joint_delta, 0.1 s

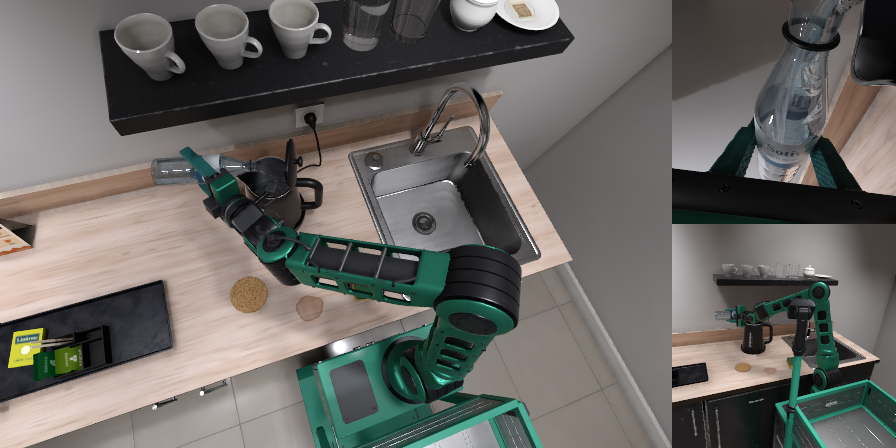R joints -5 13 46 114 28 -22 103, 859 363 254, 88 43 -22, -25 1 -97, 60. Camera 376 246 970, 32 -20 -92, -31 -95 10

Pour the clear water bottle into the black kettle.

R502499501502498493509494
